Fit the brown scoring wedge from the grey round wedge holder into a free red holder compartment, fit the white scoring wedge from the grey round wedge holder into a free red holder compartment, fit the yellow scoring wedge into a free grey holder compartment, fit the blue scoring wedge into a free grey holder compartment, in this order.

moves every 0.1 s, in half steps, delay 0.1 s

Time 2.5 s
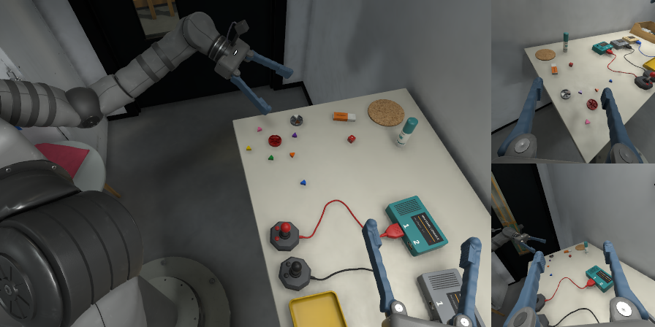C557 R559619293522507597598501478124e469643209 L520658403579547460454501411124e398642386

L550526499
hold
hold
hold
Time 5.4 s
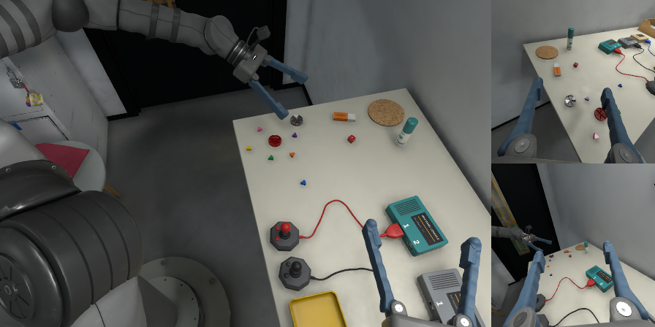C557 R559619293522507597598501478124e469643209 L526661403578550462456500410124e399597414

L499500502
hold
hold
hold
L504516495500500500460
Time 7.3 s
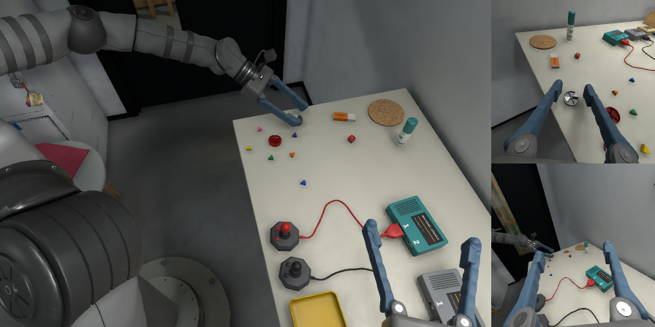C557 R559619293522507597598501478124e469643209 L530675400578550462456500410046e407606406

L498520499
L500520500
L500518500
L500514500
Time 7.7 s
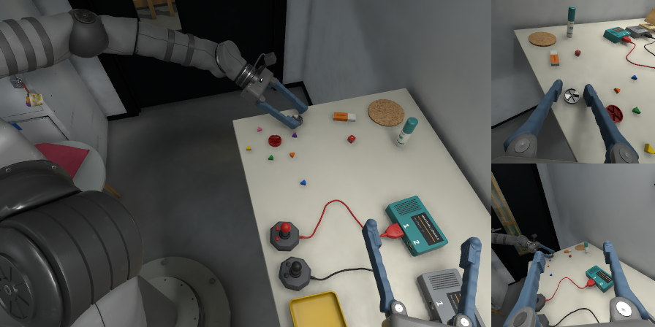C557 R559619293522507597598501478124e469643209 L530679400577550462456500410046e408608404

hold
hold
L500504500
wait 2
L500504500500500500490
L500504500500500500490
L500504500500500500490
hold
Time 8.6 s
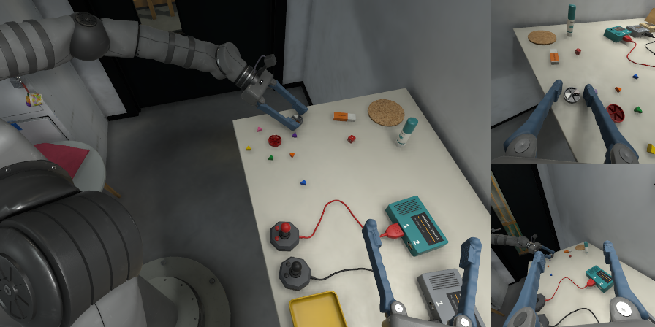C557 R559619293522507597598501478124e469643209 L530679400578550462456500410046e408609404

hold
L500504500500500500493
hold
hold
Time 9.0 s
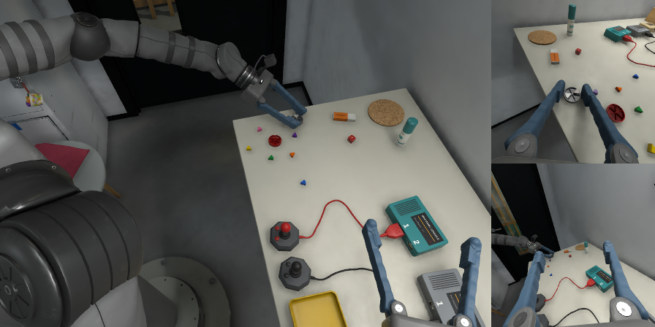C557 R559619293522507597598501478124e469643209 L530679400578550462456500410035e408609404

L501500498
L501496498
L500494500500496500500
L498494499500488500500
L497496503500476500500
L495498502500464500500
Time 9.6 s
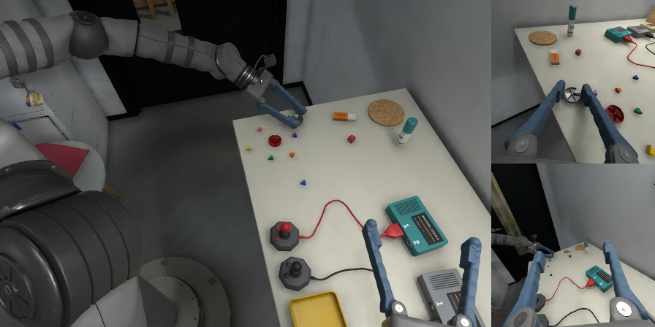C557 R559619293522507597598501478124e469643209 L530679400578550463458500409035e407608405

L495498502500456500500
L493498501500452500500
L492498503500450500500
L492498503500450500500e496482509
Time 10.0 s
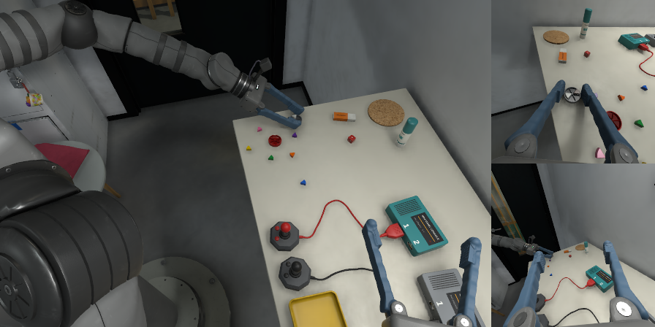C557 R559619293521507597598501478124e469643209 L529679400584550481478500402035e401605410

L490500504500450500500e501492503
L489500506500448500500
L490500504500448500500
L490500502502448501500
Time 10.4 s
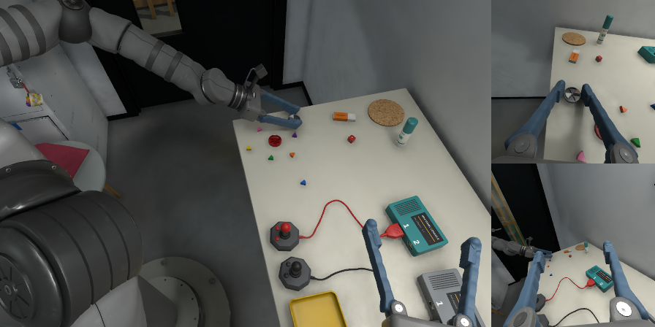C557 R559619293522507597598501478124e469643209 L528678401586550508510499400035e401603411

L490500502502448501500
L488502502502448501500
L488502502500448500500
L488500502500448500500
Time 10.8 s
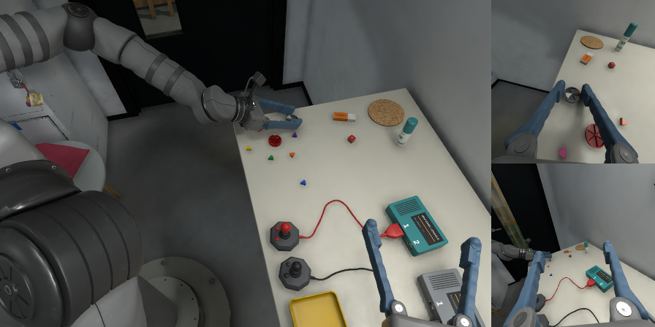C557 R559619293522507597598501478124e469643209 L526678401581550529534499406035e404607408

L490500502500448500500
L490500502502448501500
L490500502502450501500
L490500502502452501500
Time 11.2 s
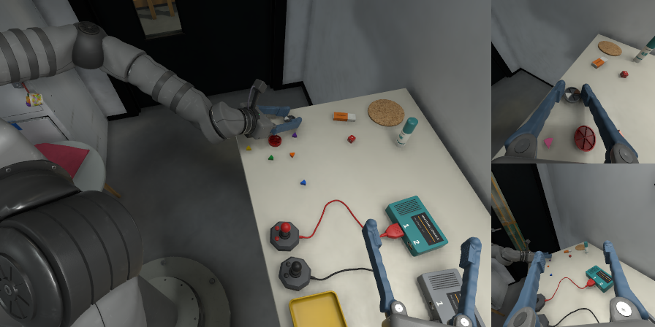C557 R559619293522507597598501478124e469643209 L524678402568551553562499421035e410616398

L490500502502458501500
L491500501502468501500
L494502500500478500500
L496506500
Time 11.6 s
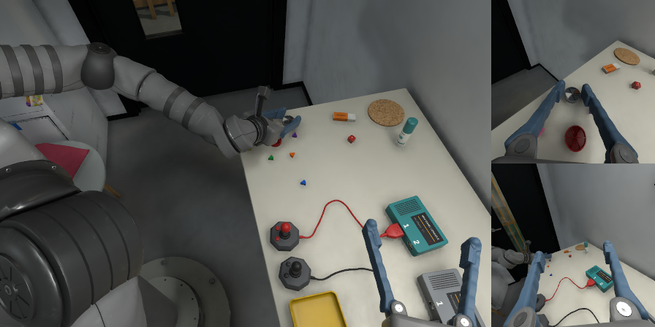C557 R559619293522507597598501478124e469643209 L523678402555551567577500437035e415621390

hold
hold
L500502500
hold
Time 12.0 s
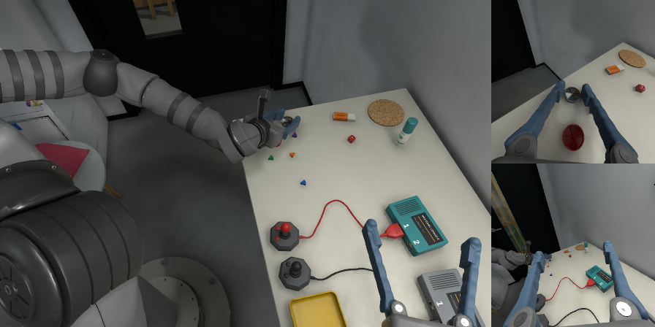C557 R559619293522507597598501478124e469643209 L523679402552551569580500439035e415621389

hold
L500500500500500500510
L500500500500500500509
hold
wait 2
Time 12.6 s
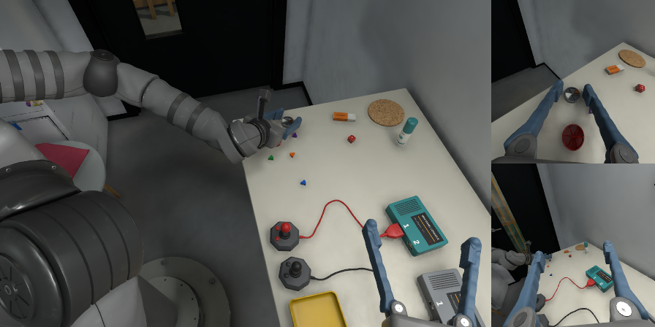C557 R559619293522507597598501478124e469643209 L523679402552551569580500439044e415621389

hold
L500498500
L500492500
L500486500
L500480500
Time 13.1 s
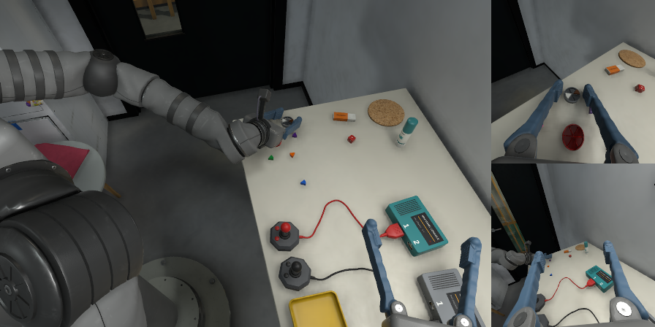C557 R559619293522507597598501478124e469643209 L523679402552551569580500439044e415621389

L502482501503504499500
L504486500503512499500
L507492499503524497500e482476538
L510494498504534495500
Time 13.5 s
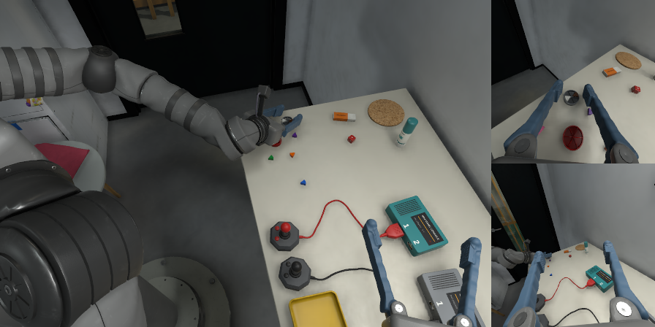C557 R559619293522507597598501478124e469643209 L523676402555550567577500437044e414620390

L510494496505542493500
L510494496505544493500
L510496496505546493500
L509498493505546493500
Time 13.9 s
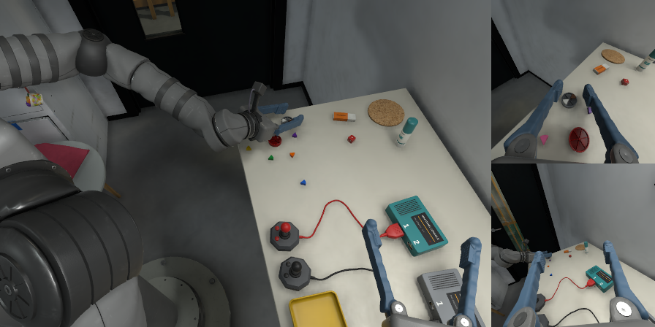C557 R559619293521507597598501478124e469643209 L525675401570546555562500421044e410615399

L509498495503548493500
L509498495503548493500
L509498495503548493500
L510498496503546493500
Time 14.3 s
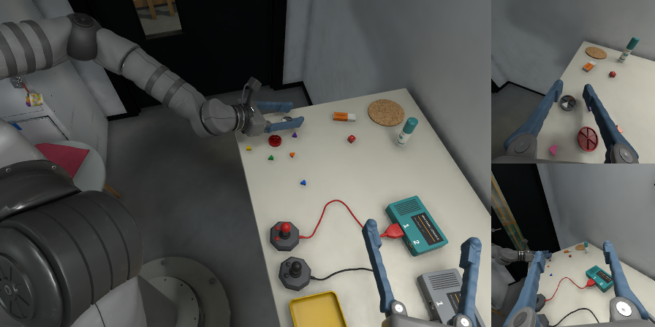C557 R559619293522507597598501478124e469643209 L527674400585541534537500407044e403609408

L509500493501546492500
L509500495501546492500
L509500495501548492500
L509500493499548491500
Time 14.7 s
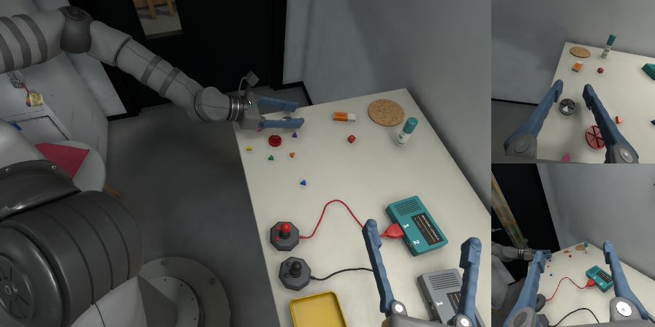C557 R559619293522507597598501478124e469643209 L529674399593536511512500401044e398609411

L507502494499544493500
L503506499500534496500
L498508504501522498500
L496506505501512498500
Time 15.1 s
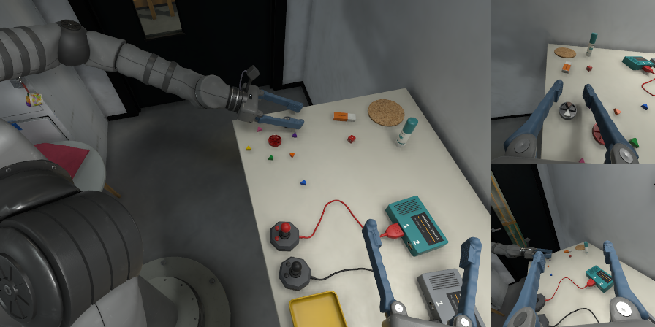C557 R559619293522507597598501478124e469643209 L530674399594534492491500400044e392619410

hold
L499500502
hold
hold
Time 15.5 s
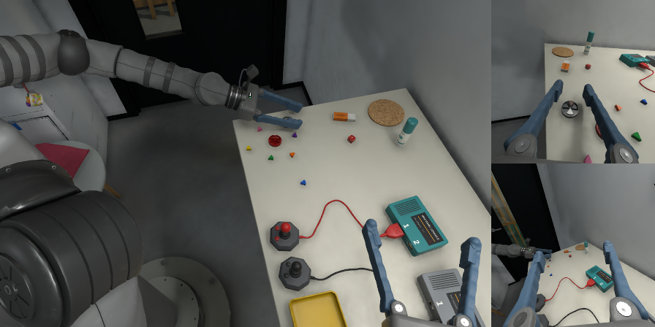C557 R559619293522507597598501478124e469643209 L529675399594533489489500401044e391622409

hold
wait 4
L503502499500500500476
L504506500
L504510500499502502500
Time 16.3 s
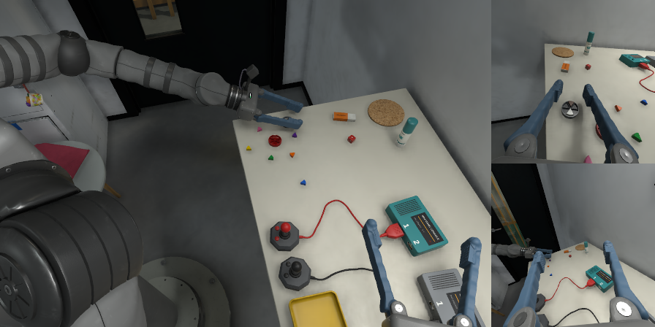C557 R559619293522507597598501478124e469643209 L530675399594533490489500401037e391623408

L503514499
L501516498
L500518500500500500500
L500516500
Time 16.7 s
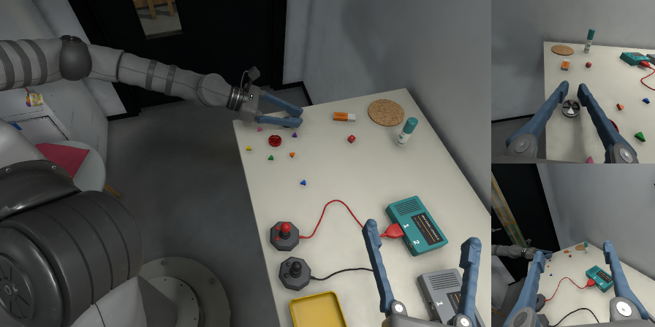C557 R559619293522507597598501478124e469643209 L530677399593534489488500401020e391625407

L500514500
L500510500
hold
hold
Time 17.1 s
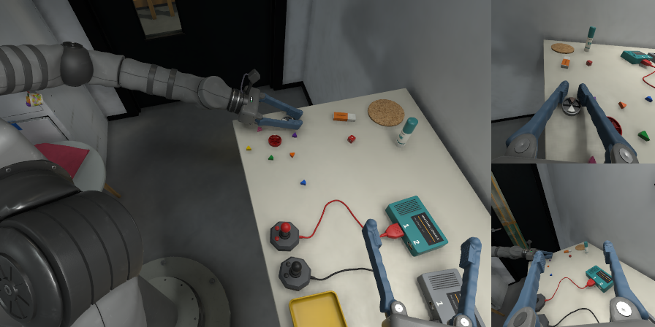C557 R559619293522507597598501478124e469643209 L530679399594533489488500401020e391628405

hold
L498500499
L496498500
hold
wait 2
